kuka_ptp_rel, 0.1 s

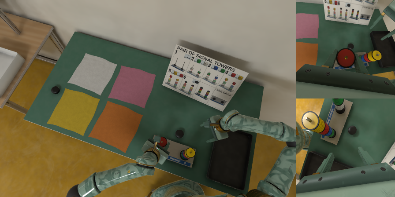R joints 112 59 -90 121 135 -92 0, 439 -185 994, 2 33 -94, 100 -2 1, 76. L joints 107 45 -78 132 99 -77 62, 453 53 1056, 42 -52 -74, -78 -62 -1, 49. Torso joints 251. Base. Camera 342 155 2005, 34 -10 -94, -28 -96 0

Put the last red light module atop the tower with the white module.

L: PTP_REL {A1 -0.38, A2 -0.32, A3 -0.19, A4 -0.20, A5 -0.64, A6 0.13, A7 0.05}
L: GRIP(43.7)
